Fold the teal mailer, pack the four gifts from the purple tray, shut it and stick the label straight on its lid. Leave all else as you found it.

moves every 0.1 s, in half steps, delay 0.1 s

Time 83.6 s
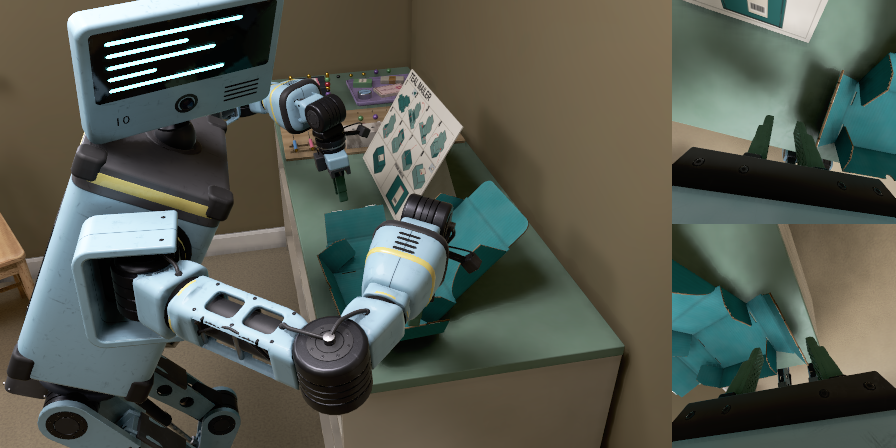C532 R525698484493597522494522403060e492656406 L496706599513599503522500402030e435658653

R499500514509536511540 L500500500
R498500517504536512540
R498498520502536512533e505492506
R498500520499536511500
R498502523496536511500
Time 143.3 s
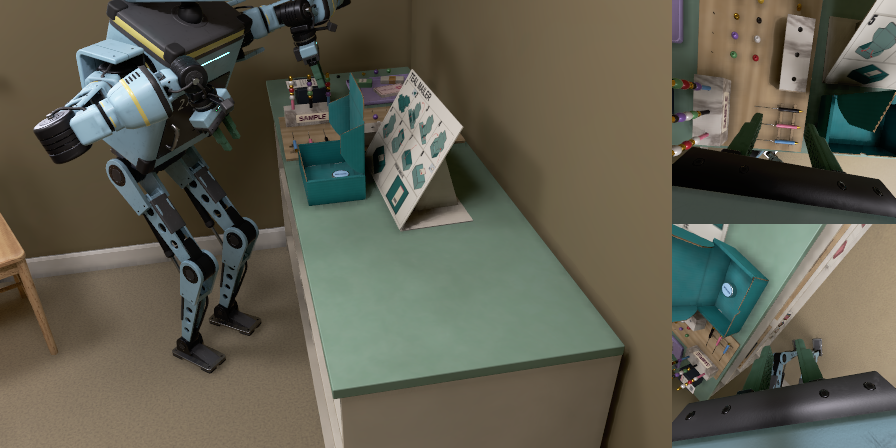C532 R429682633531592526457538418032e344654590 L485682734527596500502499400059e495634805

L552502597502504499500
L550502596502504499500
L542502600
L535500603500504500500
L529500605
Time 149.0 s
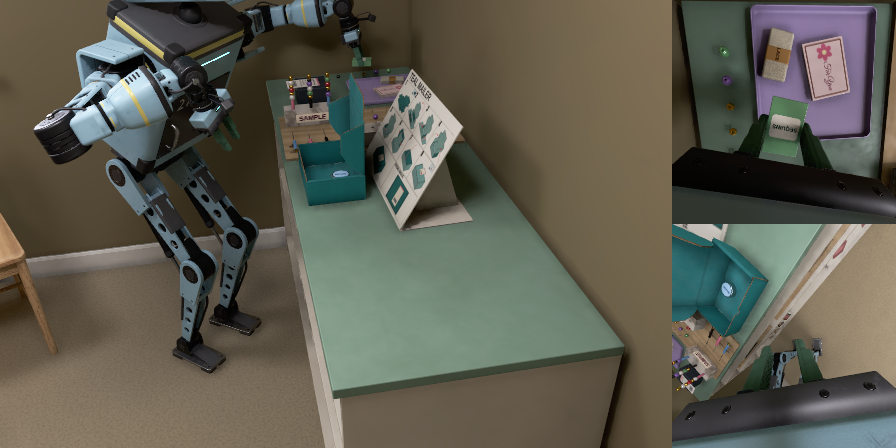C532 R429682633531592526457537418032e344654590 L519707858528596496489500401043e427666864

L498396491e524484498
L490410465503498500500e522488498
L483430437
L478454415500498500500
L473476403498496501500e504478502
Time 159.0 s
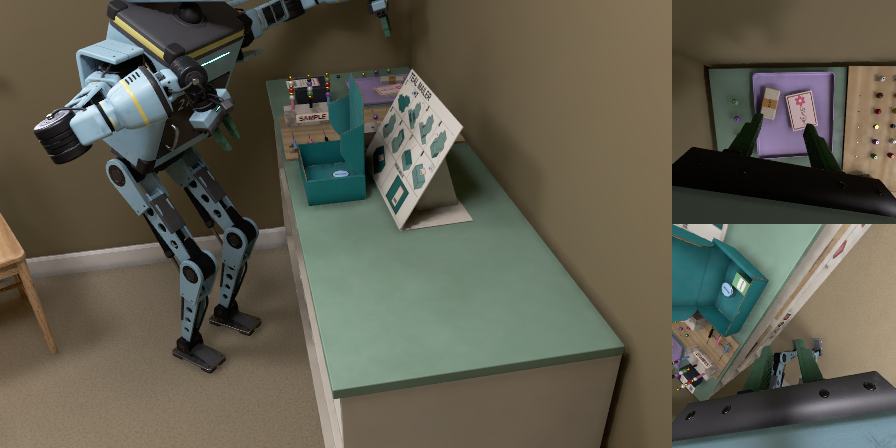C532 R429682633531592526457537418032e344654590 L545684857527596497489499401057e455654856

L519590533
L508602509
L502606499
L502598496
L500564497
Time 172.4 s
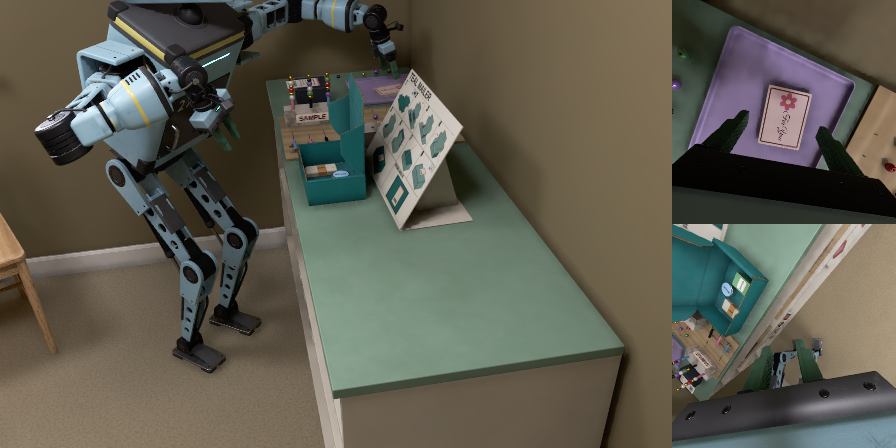C532 R429682633531592526457537418032e344654590 L545716839526596509532500405094e456655855

hold
L500500500
hold
L500506500
L500534497
L501560494500498500500
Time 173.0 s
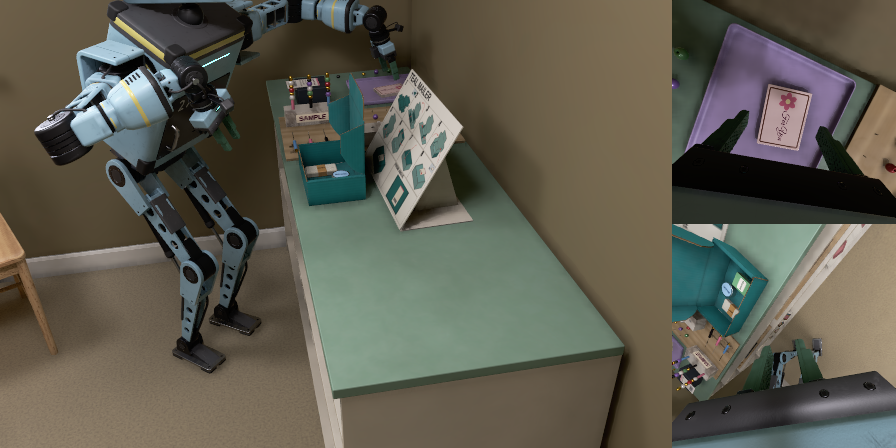C532 R429682633531592526457537418032e344654590 L544716839526596509532500405094e456655855

L501558494
L502540496
L500530500
L500526500
L500518500
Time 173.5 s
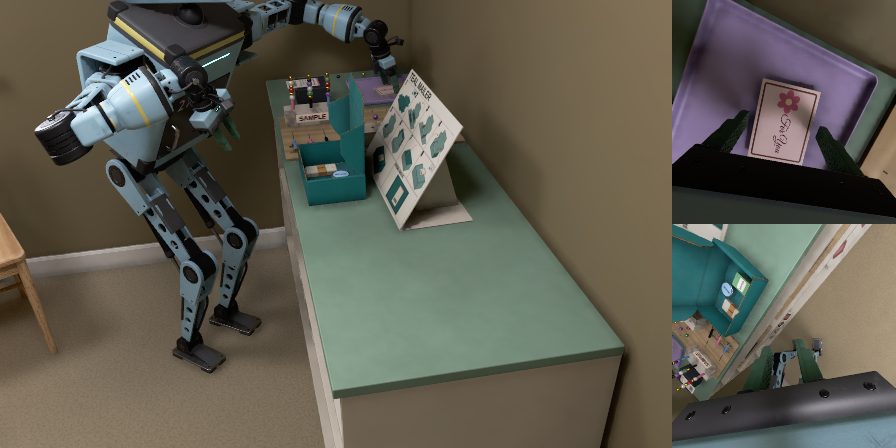C532 R429682633531592526457537418032e344654590 L545729838526596509533500406094e459656854

hold
hold
L500500500499500498460
L500500500499500498460
L500500500500500500460
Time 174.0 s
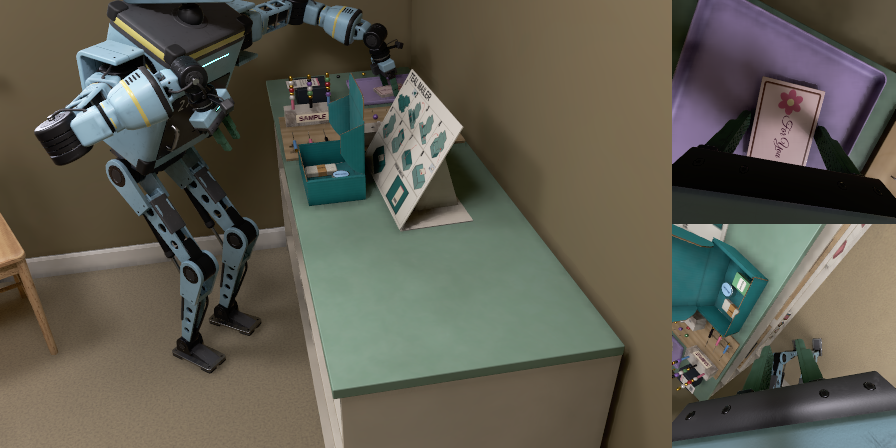C532 R429682633531592526457537418032e344654590 L545731838526596509533500406082e459656854

L502500499500500500490
L500500500500500500490
L500500500500500500490
L500500500500500500490
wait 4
L500472500
L500444500
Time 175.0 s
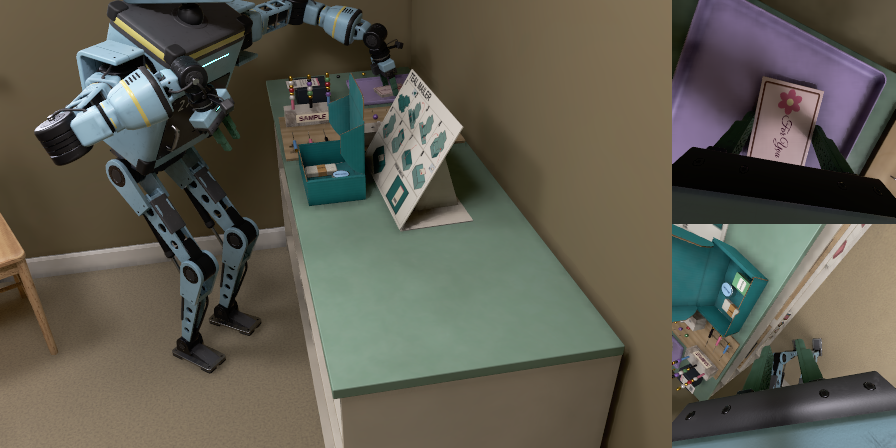C532 R429682633531592526457537418032e344654590 L545731838526596509533500406077e459656854

L497420500
L498406501
L500400500
L500400500
L500400500e507500499
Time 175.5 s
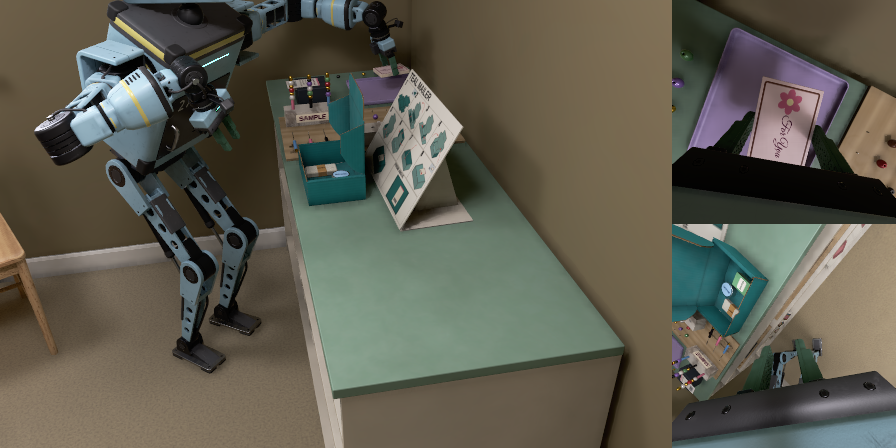C532 R429682633531592526457537418032e344654590 L544710838526596509533500406077e456654856

L500402500500502500500e513500494
L500412497500508500500e512496493
L499430496501514502500e512494493
L498456491501524502500e507498497
L497480490500532500500
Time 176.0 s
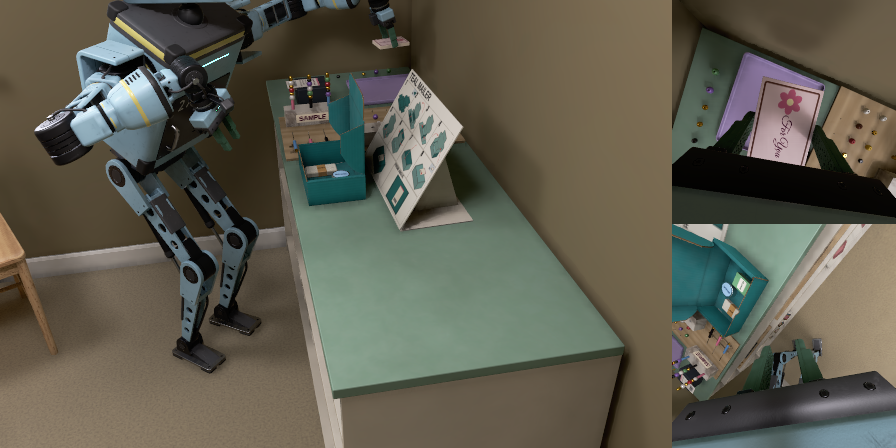C532 R429682633531592526457537418032e344654590 L544685837526596507528500404077e458653854

L495494491500534500500
L494498492500532500500
L498500494500520500500
hold
hold
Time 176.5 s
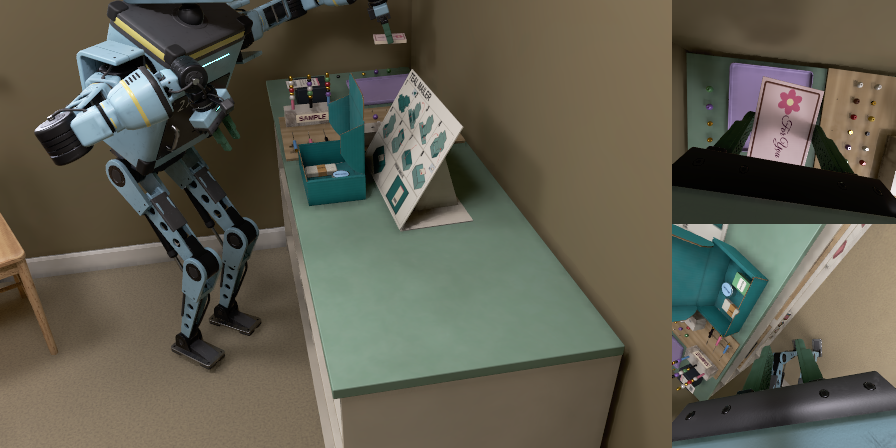C532 R429682633531592526457537418032e344654590 L543682835527596500501500400077e457654855

hold
hold
B501497503
B502493509
B503488517
L497498497 B504483523
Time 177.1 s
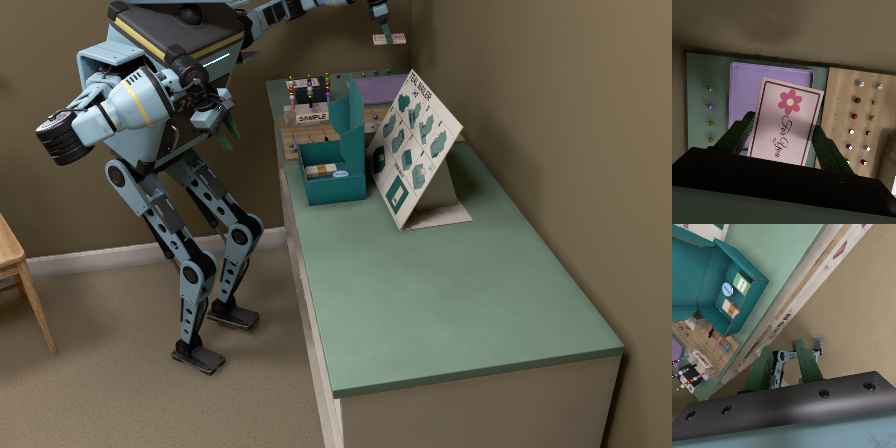C532 R430682633530592526458537417032e345654589 L542683836527596500502500400077e455653855

B506478529
B507474534
B508471539
B509468543
B510466546
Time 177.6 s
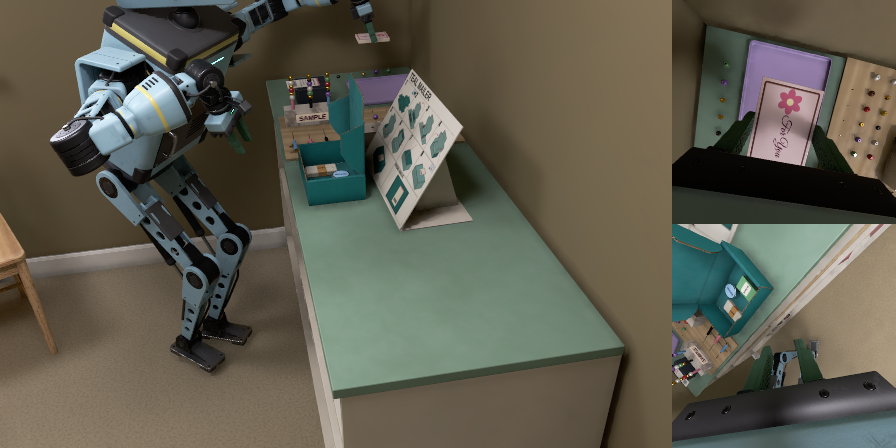C532 R438682628527592529468537413032e359654575 L526682842527596504513500401077e438654851

B510465548
B511464549
B511464549
B511464548
B510465547
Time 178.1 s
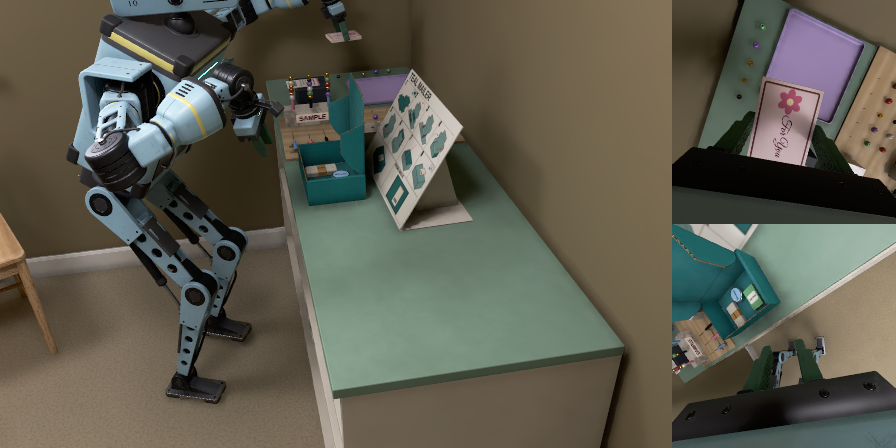C532 R452682622521592534484537409032e385654556 L500682849526596508531500405077e412654842

B509467544
B508470541
B508473536
B507477531
B505481526
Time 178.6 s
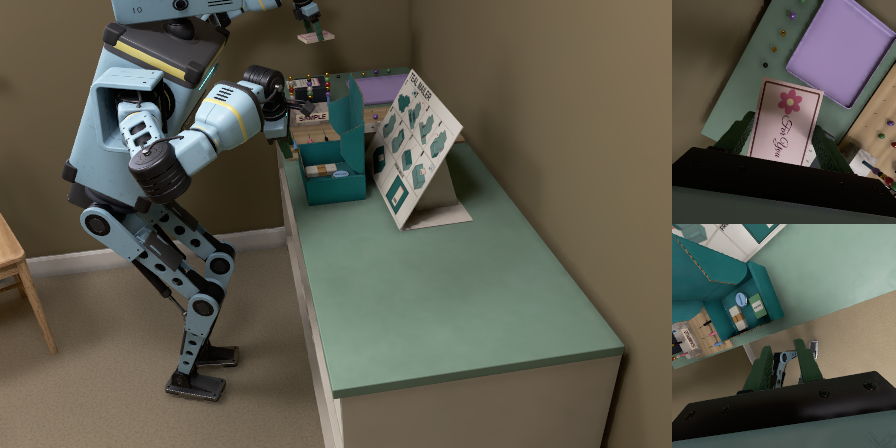C532 R466682619516592537499537407032e409654543 L476682851524596513546500411077e390654830

B503486520
B502490513
B501495506
hold
hold
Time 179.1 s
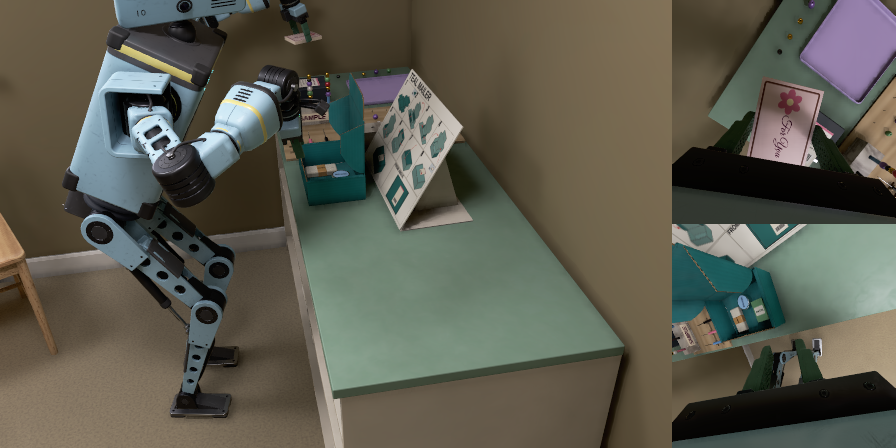C532 R471682619513592538505537407032e420654539 L467682850523596514552500414077e382654824

hold
hold
hold
L502484455500502500500
L505470411500506500500
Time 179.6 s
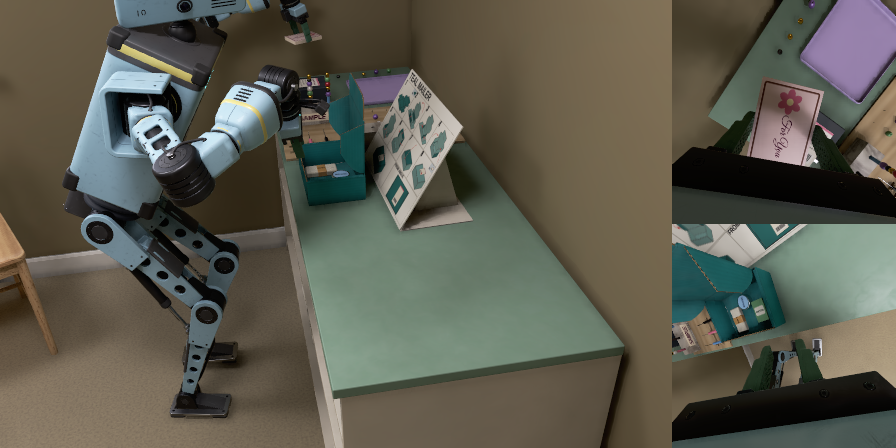C532 R471682619513592538505537407032e420654539 L467682851523596514552500414077e382654824

L506464390500508500500
L506466390498508501500
L504470391498508501500
L504472391498508501500
L505474388500508500500
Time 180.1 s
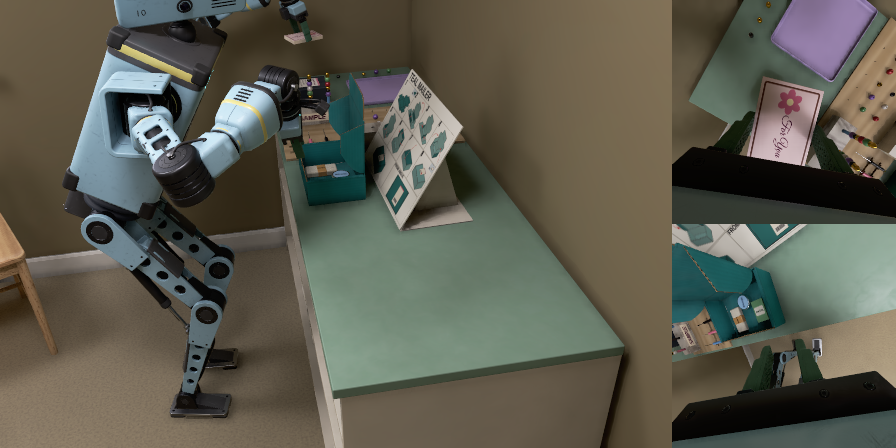C532 R471682619513592538505537407032e420654539 L468674824524596513546500411077e384652824

L504478387500508500500
L504484387498508501500
L504488387498508501500
L504492387498508501500
L506498387498508501500e564480487
